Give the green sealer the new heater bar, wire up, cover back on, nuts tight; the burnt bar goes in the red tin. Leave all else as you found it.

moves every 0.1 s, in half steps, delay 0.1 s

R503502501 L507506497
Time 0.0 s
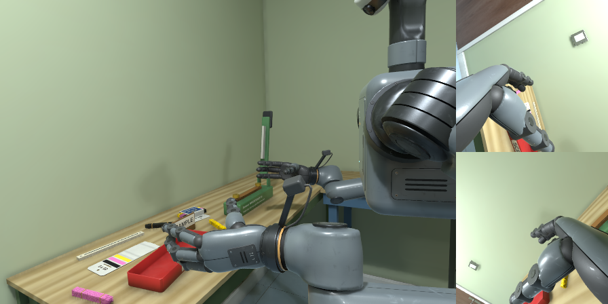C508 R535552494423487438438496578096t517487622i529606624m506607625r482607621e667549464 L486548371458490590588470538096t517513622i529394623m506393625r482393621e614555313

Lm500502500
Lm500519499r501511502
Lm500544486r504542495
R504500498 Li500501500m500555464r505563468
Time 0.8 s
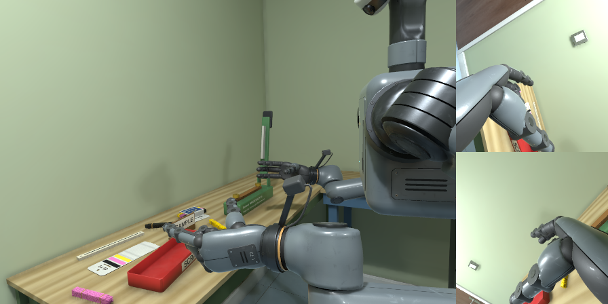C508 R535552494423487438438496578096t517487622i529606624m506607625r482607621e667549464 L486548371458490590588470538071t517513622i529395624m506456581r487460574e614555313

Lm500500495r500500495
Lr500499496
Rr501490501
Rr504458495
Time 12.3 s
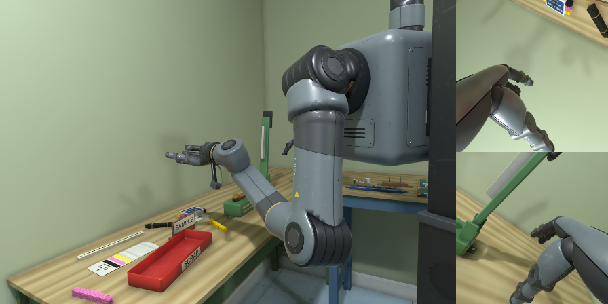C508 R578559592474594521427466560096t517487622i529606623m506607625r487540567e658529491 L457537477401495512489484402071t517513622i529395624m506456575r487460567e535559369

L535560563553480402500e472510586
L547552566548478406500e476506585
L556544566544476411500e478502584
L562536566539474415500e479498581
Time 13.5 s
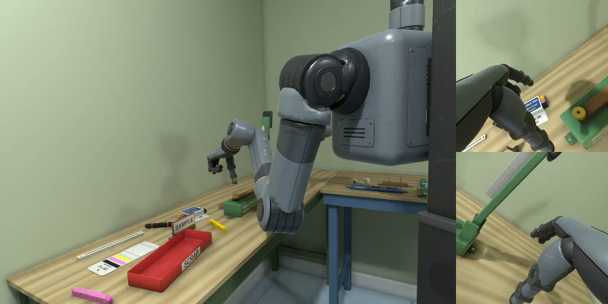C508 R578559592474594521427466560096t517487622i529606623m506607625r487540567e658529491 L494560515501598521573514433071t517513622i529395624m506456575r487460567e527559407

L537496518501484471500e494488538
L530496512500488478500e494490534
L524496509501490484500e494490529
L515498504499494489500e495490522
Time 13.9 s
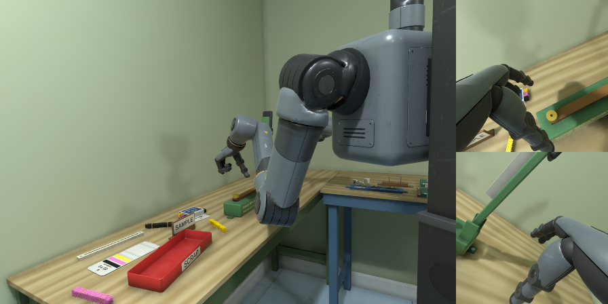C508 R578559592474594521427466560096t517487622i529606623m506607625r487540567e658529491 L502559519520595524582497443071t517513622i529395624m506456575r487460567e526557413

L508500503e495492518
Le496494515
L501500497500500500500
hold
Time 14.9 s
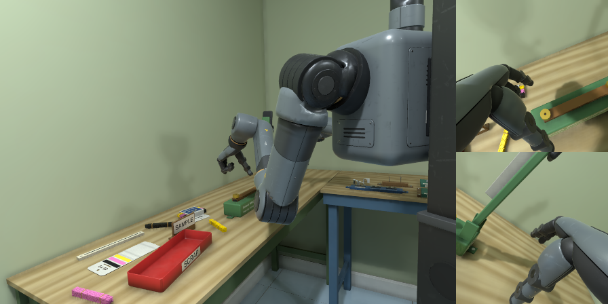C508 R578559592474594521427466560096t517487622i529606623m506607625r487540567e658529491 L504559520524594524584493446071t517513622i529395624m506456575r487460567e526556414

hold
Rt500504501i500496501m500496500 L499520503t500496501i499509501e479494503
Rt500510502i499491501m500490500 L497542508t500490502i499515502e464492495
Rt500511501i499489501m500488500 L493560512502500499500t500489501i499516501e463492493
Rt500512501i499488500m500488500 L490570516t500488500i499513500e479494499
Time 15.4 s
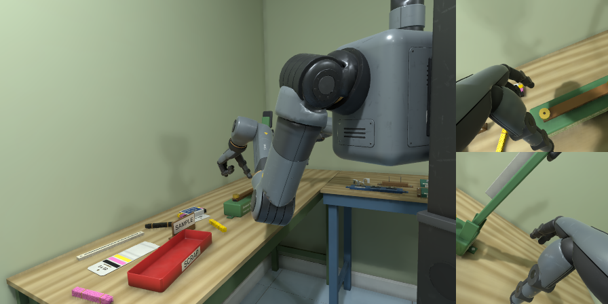C508 R578559592474594521427466560094t517491623i529601625m506603625r487540567e658529491 L504563521524594524584493446062t517509623i528403625m506456575r487460567e523556412

Rt500512500i499488500m500488500 L493568514t500488500i499511500e494496505
Rt500512500i499489500m500488500 L496556511t500487500i499512500e500498509
Rt500512500i499488500m500488500 L498542505t500486500i499512500e501498511
Rt500511500i499488500m500488500 L500530500t500488500i499510500e501498511
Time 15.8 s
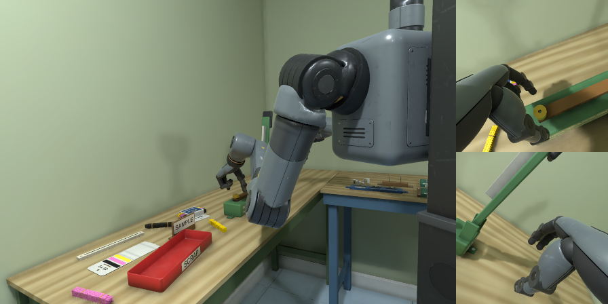C508 R578559592474594521427466560064t517506624i527586625m506587625r487540567e658529491 L502577524524594525584493446039t517493624i527419625m506456575r487460567e521556410

Rt500510500i499494500m500493500 L502522499t500490500e499496512
Rt500510499i500495499m500495499r500500499 L502516499t500497500i500501500
Rt500498500i500498500m500498500 Lt500492499i499513497m500500499r500500499
Rt500501500i500498500m500497500 L501502497t500501500i500501500m500501500r500500499
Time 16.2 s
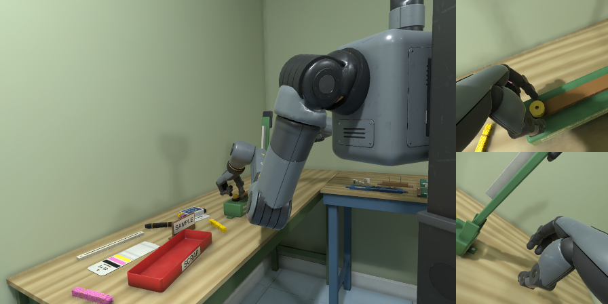C508 R578559592474594521427466560041t517519624i526576625m506576624r487540567e658529491 L502582525524594525584493446022t517481624i526429625m506456575r487460567e521557409

Rt501513498i499493499m500493499r500500499 Lt500498500i500502500m500501500
Rt500502500i500499500m500499500r500500501 Li501494501m500500501r500500501
Rr500500501 L498500496500498500500r500500501
L477498493
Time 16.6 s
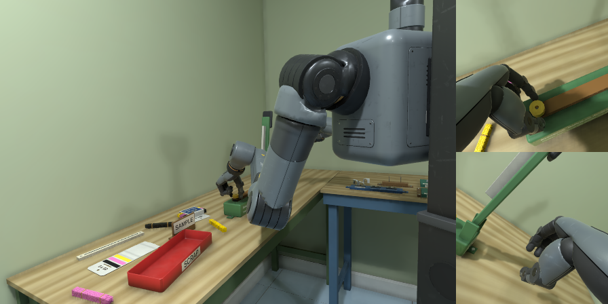C508 R578559592474594521427466560028t518526623i526570624m506571624r487540566e658529491 L502582525524594525584493446018t517479623i525432625m506457575r487460566e521557409

L461498492
L483498506501500502500
L516500524t500497500
L539502535
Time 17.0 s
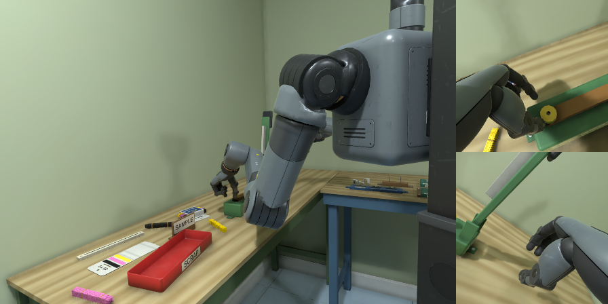C508 R578559592474594521427466560037t517520624i526573625m506574624r487540567e658529491 L496582524524594525584493447020t517479624i526429625m506456575r487460567e519556409

L548502535e499486545
L554500507500500500500t509493500e501496515
R504504500 L552498469t506493500e509508487
R501498493 L521496450t501498500
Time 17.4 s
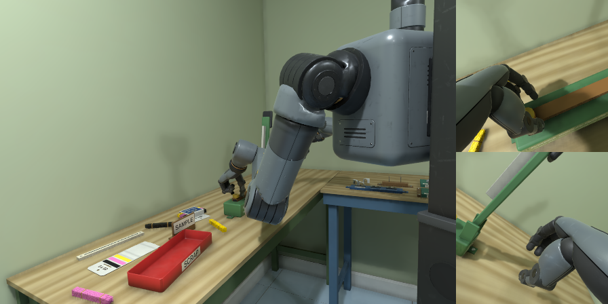C508 R578559592474594521427466560037t517520624i526573625m506574624r487540567e658529491 L505582529523594525584493446019t516479624i526429625m506456575r487460567e520555413

L483498450t499501500
R497498495 L461502456
R496502497 L450508455i499508499
R494498492 L449506486i499513499
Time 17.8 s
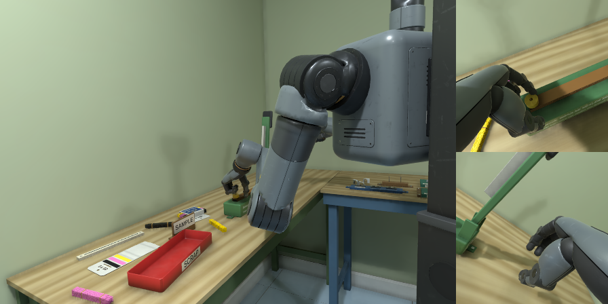C508 R579559593474594521427466560037t517520624i526573625m506574624r487540567e658529491 L505581522523594525584494445023t517477624i527419626m506456575r487460567e520558405

L451500528500498500500i499509499
R505500497 L485500547i500501500
R507504501 L522504547500500500500
R508502498 L539504539i500498500
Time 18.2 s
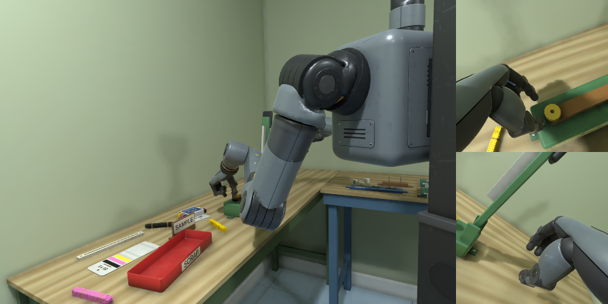C508 R577559592474594521427466559037t517520624i526573625m506574624r487540567e657529491 L496582524524594525584493447017t517478624i525432625m506456575r487460567e517556408

L549502534
R506504499 L555500505t509492500i500499500
R505506502 L552496469t505493500e513508485
R503500496 L521496450t501498500
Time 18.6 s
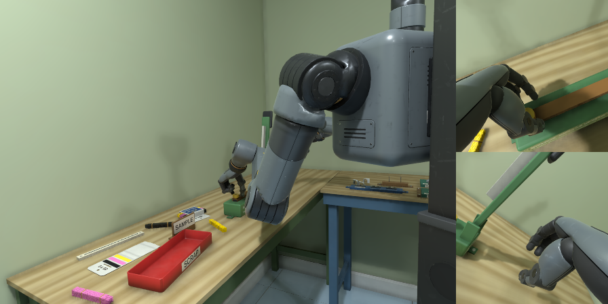C508 R578559592474594521427466559037t517520624i526573625m506574624r487540567e658529491 L505581529524594525584493446020t517479624i526430625m506456575r487460567e521556413

R496494491 L483498450t499500500
L463502455
R496500495 L449508458t499501500
R493500494 L440514486i499507499
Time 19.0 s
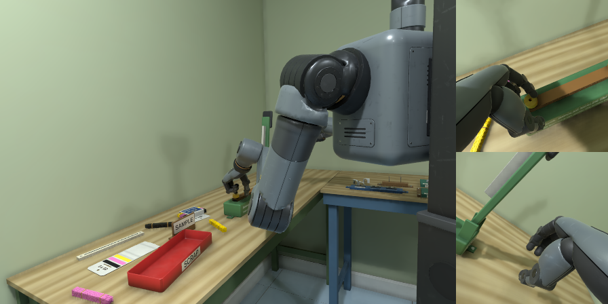C508 R579559593474594521427466560037t517520624i526573625m506574624r487540567e658529491 L506580522523594526584494445021t517477624i526424626m506456575r487460567e521557405

L442516527
R501502497 L493504565i500501500
R509504500 L553504570
L581496526i500499500
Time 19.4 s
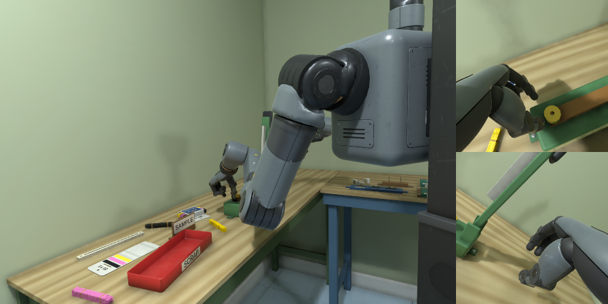C508 R576559592474594521427466559037t517520624i526573625m506574624r487540567e657529491 L496582525524594525584493447019t515478623i526430625m506456576r487460567e518555410

R511500499 L577492481t511494501e522508494
R511502499 L514500440t505496500
R502500495 L454504431t501499500
R491498491 L422506466
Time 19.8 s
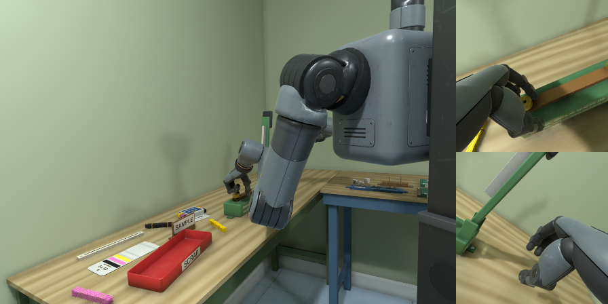C508 R579559593474594521427466560037t517520624i526573625m506574624r487540567e658529491 L509581526523594525584493446019t516478624i526430625m506456576r487460567e521557408

R489496490 L433506512i499511499
R492498493 L489500556i500504500
R503504501 L550504567i500501500
R510504502 L579498527i500499500
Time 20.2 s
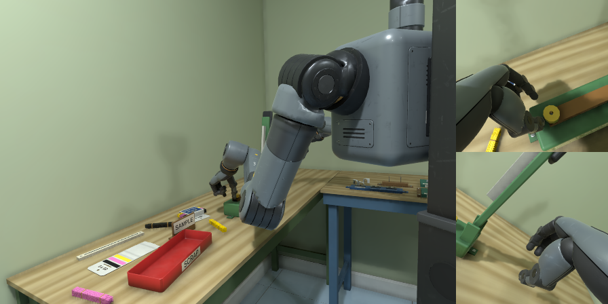C508 R576558592474594521427466559037t517520624i526573625m506574624r487540567e657529491 L496582525524594525584493447018t515478623i526430625m506456576r487460567e518555410

R511502499 L573496481t511493501e522510494
R510502498 L511500439e499512461
L455502428t501499500e479504452
R496496491 L422504466
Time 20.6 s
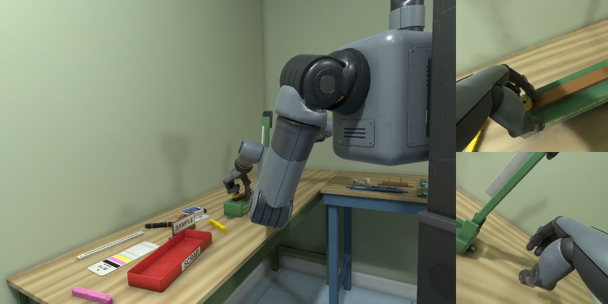C508 R578559593474594521427466560037t517520624i526573625m506574624r487540567e658529491 L508581526523594525584493446019t517478624i526430625m506456576r487460567e521557408

R491496491 L434504516t499500500i499511499
R494500496 L493500559i500503500
R503506501 L550504567
R509504500 L579500527
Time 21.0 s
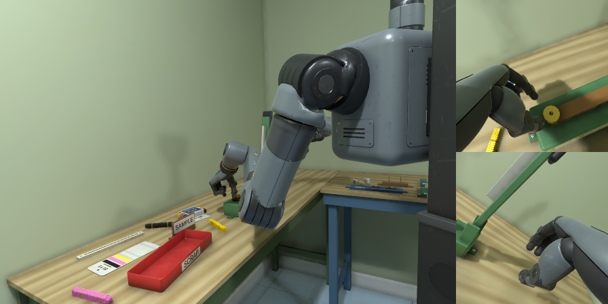C508 R577558592474594521427466559037t517520624i526573625m506574624r487540567e657529491 L496581525524594525584493447018t515478624i526430625m506456576r487460567e517555410

R511502499 L576496482t512494501
R511502499 L513500439
L455502428t501499500e478506453
R494496492 L422506466e463490493
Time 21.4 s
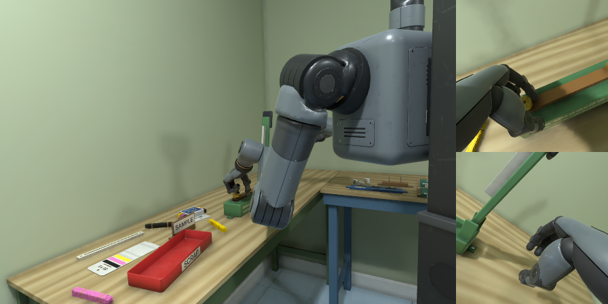C508 R579559593474594521427466560037t517520624i526573625m506574624r487540567e658529491 L508581524524594525584493446020t518478624i526427626m506456576r487460567e522557408

R489496490 L431506513i499511498e470480539
R492498493 L490500558i500503499e492478572
L551504566e515484577
R509504500 L579498527
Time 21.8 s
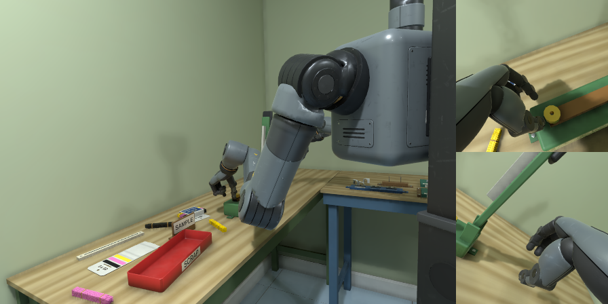C508 R577558592474594521427466559037t517520624i526573625m506574624r487540567e657529491 L496581525524594525584493447018t515478624i526431624m506456576r487460567e517555410

R512504501 L576496482
R512502501 L514500440t505496500
R504498494 L456502430t501499500
R494496492 L422504466i500502500
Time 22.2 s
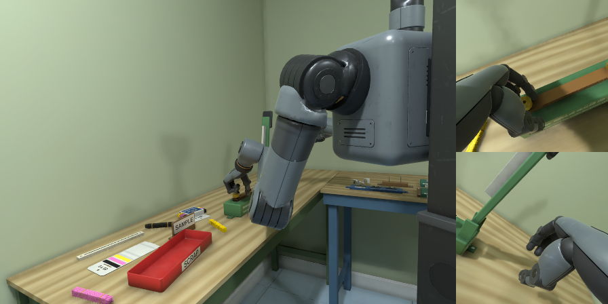C508 R579559593474594521427466560037t517520624i526573625m506574624r487540567e658529491 L508581525524594525584493446020t517478624i526427625m506456576r487460567e522557408

R489496490 L430506511i499511499
R490498494 L489500556i500503500
R502506499 L550504567e509480575
R512504501 L579498527
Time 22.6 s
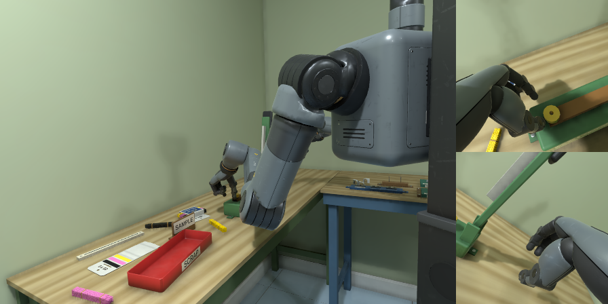C508 R576558592474594521427466559037t517520624i526573625m506574624r487540567e657529491 L496581525524594525584493447019t515478624i526430625m506456576r487460567e518555410

R513504500 L573496481t511493500
R510502498 L514500440
L457502428t500499500
R494496492 L436504458t499500500
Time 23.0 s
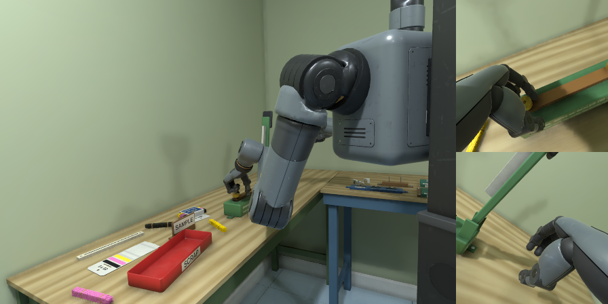C508 R579559593474594521427466560037t517520624i526573625m506574624r487540567e658529491 L508580525524594525584493446020t518478624i526427626m506456576r487460567e522557408

R489496492 L453506494i499511498
R492498493 L490502525i500504499
R504504498 L519506531i500501500
R509504500 L525504524i500499500
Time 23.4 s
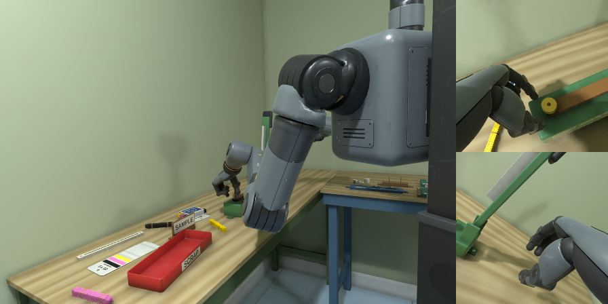C508 R577558592474594521427466559037t517520624i526573625m506574624r487540567e657529491 L499581521524594525584493446018t517478624i526431624m506456576r487460567e519557406

R508500498 L512502507
Li500499500
L500500496
L496500497
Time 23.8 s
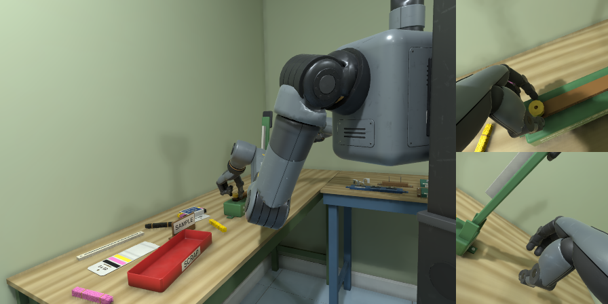C508 R578559592474594521427466559037t517520624i526573625m506574624r487540567e658529491 L502582525523594525584493447018t517478624i526430624m506456576r487460567e520556409

L474498492
L459496493500502500500
L495498522e488484539
L545502547e507484561
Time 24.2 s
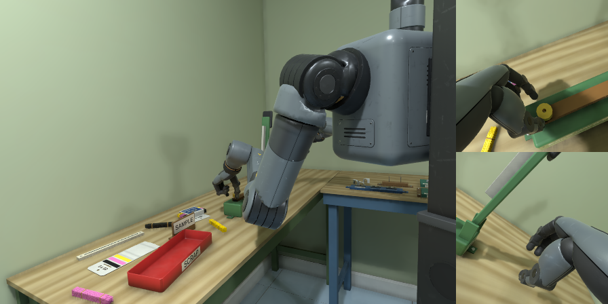C508 R578559592474594521427466560037t517520624i526573625m506574624r487540567e658529491 L497581524524594525584493446020t516480624i526429625m506456576r487460567e518556408

L575498522t505496500
L564496476t508491500
L508500437t503496500
L454502427t500499500
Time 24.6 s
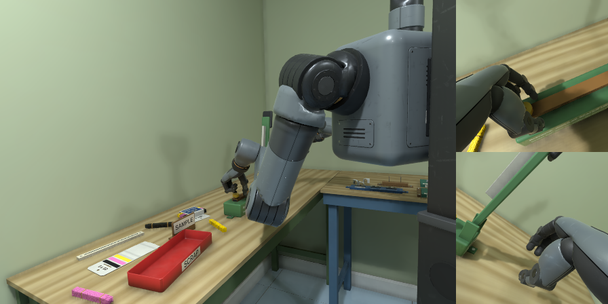C508 R578559593474594521427466560037t517520624i526573625m506574624r487540567e658529491 L507581527524594525584493446019t517478624i526429625m506456576r487460567e521556411

L432506464t499501500
R493496490 L450504511i499511499
L485500538i500503500
R505506502 L522504541
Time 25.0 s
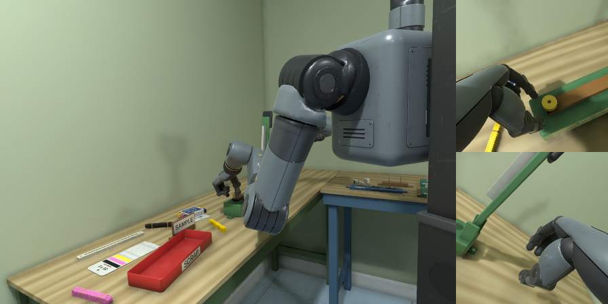C508 R577558592474594522427466559037t517520624i526573625m506574624r487540567e658529491 L497581521524594525584493446018t517478624i526429625m506456576r487460567e518557406

R509504500 L540504537i500499500
R506498495 L539500530t502498500
L534496506e505494524
L528496480
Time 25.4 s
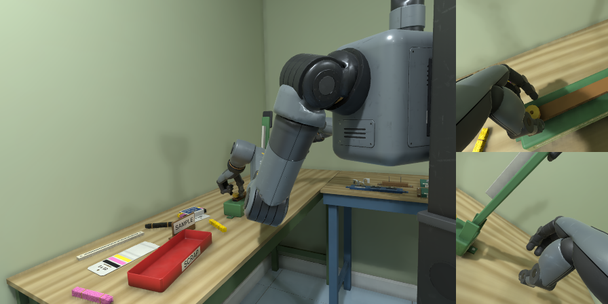C508 R578559592474594521427466559037t517520624i526573625m506574624r487540567e658529491 L503581529524594525584493446020t516480624i526430625m506456576r487460567e520555413

L506496466
L482500462
L469504462
L464506466
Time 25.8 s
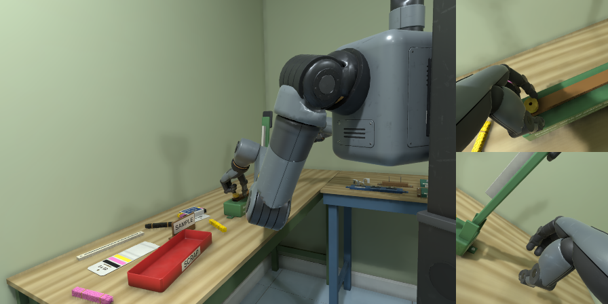C508 R578559592474594521427466560037t517520624i526573625m506574624r487540567e658529491 L505580524524594525584493446020t517478624i526426625m506456576r487460567e520557408

L468502489i500504500
L474500515
L497502530
L521504534
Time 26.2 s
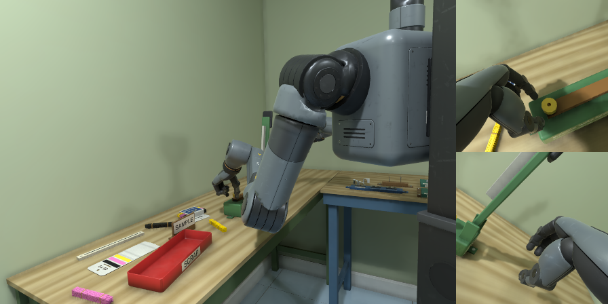C508 R578559592474594521427466559037t517520624i526573625m506574624r487540567e658529491 L498581521524594525584493446018t517478624i526430625m506456576r487460567e518556406

L535502532
L538500528
L535498508
L529496482
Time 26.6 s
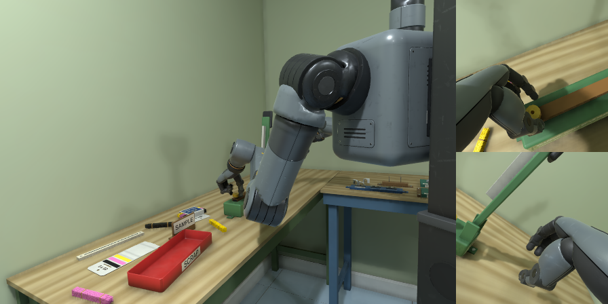C508 R578559592474594521427466559037t517520624i526573625m506574624r487540567e658529491 L503581528524594525584493446020t516480624i526430625m506456576r487460567e520555413

L506496466
L482498462e484498485
L469504462
L464506466
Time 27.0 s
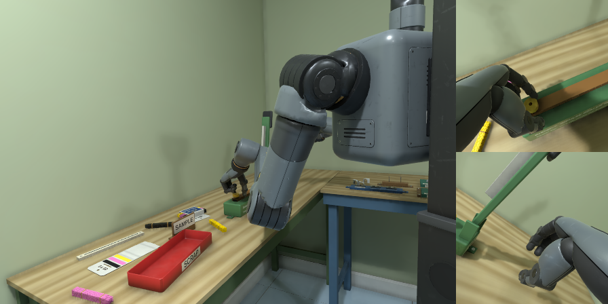C508 R578559592474594521427466560037t517520624i526573625m506574624r487540567e658529491 L505580524524594525584493446020t517478624i526427626m506456576r487460567e520557408

R500500496 L465504488i500504499
R500500496 L471500514
R503502496 L499502529
L523502535i500499500
